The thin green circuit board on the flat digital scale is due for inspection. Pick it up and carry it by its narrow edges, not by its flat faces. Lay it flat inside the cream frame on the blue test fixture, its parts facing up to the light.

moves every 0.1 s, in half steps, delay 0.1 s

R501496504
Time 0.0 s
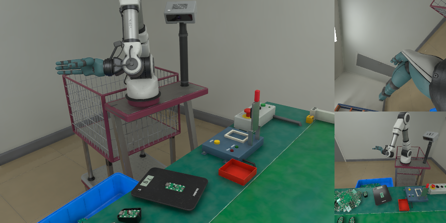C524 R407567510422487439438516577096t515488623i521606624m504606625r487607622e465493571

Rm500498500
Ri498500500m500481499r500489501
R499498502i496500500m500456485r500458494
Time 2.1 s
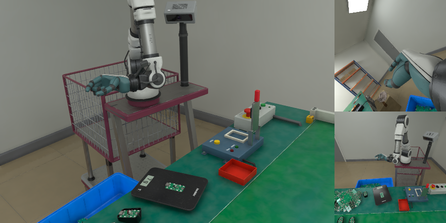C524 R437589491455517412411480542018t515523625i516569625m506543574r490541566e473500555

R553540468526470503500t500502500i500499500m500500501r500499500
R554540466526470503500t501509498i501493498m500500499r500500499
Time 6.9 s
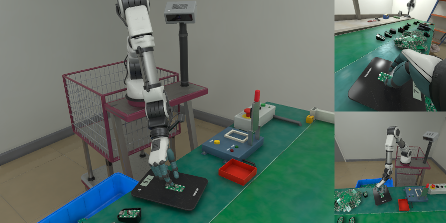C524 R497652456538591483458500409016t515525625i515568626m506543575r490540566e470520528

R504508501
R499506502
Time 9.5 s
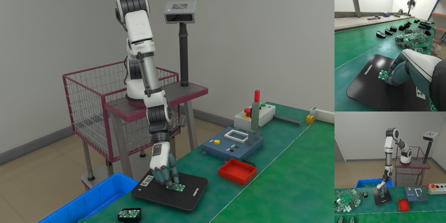C524 R498656456537591483458501409005t515532625i515561626m506543575r490540566e470523525

Rt500504499i501496499
Rt500508497i501492497m500500498r500500499
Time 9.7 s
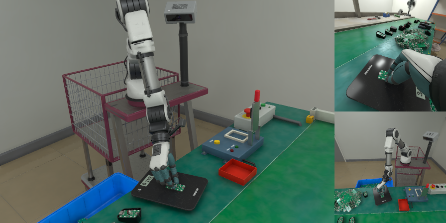C524 R498656456537591483458501409004t515533626i516560627m506543575r490540566e470523525

Rt501512495i502488495m500500497r500500497
Rt501513495i502487495m500500497
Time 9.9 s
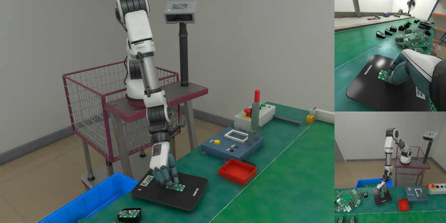C524 R498656456537591483458501409005t515532625i516560626m506543573r490540564e470523525

Rm500500497r500500497
Rt500512496i501489496m500500497r500500497
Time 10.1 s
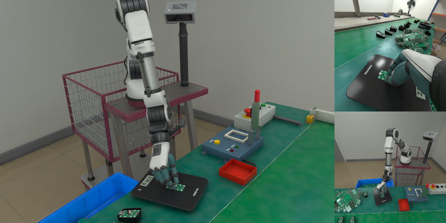C524 R498656456537591483458501409005t515532625i516560626m506544572r490540563e470523525

Rt500511497i501490497m500500497
Rt501512497i502488497m500500497r500500497
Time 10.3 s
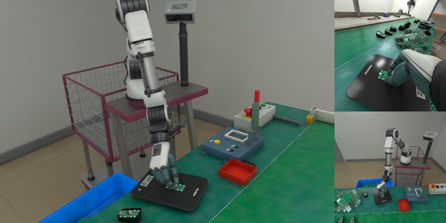C524 R498656456537591483458500409005t515532625i515560626m506544569r490540561e470523525

Rt501513496i502487496m500500497
R501494502t501514496m500500497r500501497
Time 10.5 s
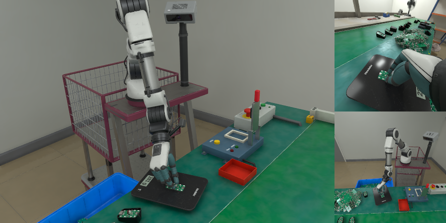C524 R498656456537591483458500409005t515532625i516560626m506544567r490540559e470523525

R501488502i502487495m500500497
R501478504t501512497i502489496m500500497r500501498
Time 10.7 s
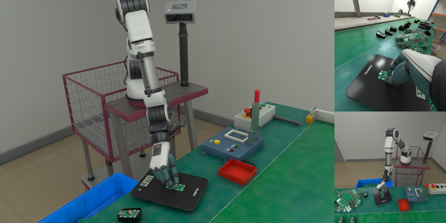C524 R498656456537591484458501409005t515532625i516560626m506544566r490541557e470522525

R503464505t500508498i501492498m500501498r500501499
R509452513498502499500t501507498i501493498m500501500r500501500
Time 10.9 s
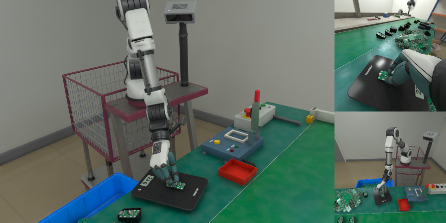C524 R498653457537591484458501409005t515532625i516560626m506544564r490542556e470520527

R523446530498504499500m500500501r500500502
R538450549500508500500m500500502
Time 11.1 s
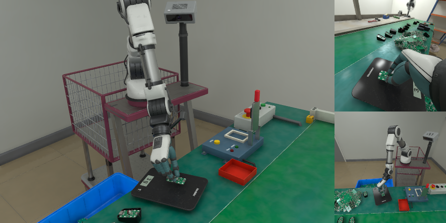C524 R500648459537591482457500410006t515532625i516560626m506545564r490542557e472516532

R559462569500510500500r500500502
R568478582500512500500t501508498m500500502
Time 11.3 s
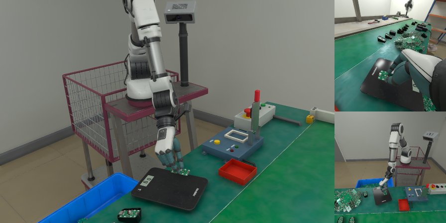C524 R505644465537591481454500411006t515532625i516560626m506545565r490542558e479512538

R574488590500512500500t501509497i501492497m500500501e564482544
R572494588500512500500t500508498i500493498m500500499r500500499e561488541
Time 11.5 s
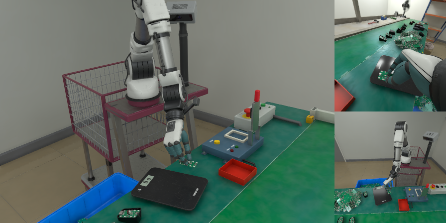C524 R513642474536591479450500413006t515532625i516560626m507544566r490542559e485509543

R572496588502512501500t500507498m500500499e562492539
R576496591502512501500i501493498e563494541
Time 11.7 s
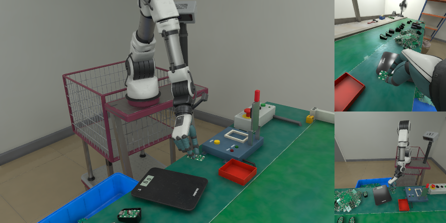C524 R521642483535591478446501416006t515532625i515560626m507544565r490542558e492508547

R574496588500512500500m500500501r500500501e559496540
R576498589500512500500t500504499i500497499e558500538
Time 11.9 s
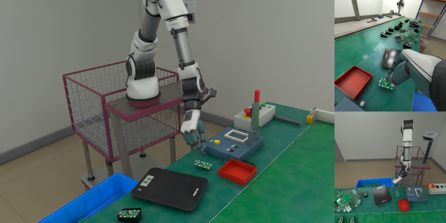C524 R528642492534591477443501418000t515538623i517554624m507544566r490542558e498508551

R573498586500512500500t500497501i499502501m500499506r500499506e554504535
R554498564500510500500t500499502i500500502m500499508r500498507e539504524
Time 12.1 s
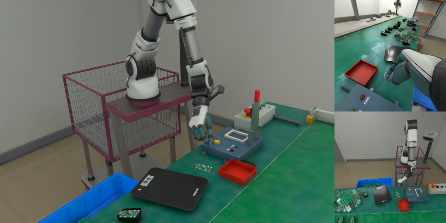C524 R536642501533591475439501421000t515539623i516554624m507544568r490541560e503508555

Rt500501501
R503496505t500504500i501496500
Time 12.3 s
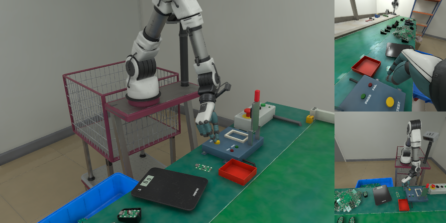C524 R539642504533591474437500422000t515538624i516554626m507543573r490540565e506508556

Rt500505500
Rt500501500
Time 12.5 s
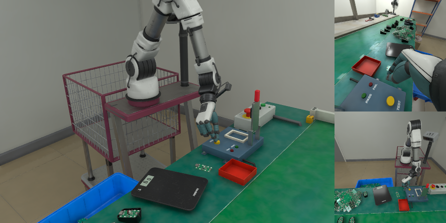C524 R539642504533591474437501422000t515540624i517553626m507543574r490540566e505508556

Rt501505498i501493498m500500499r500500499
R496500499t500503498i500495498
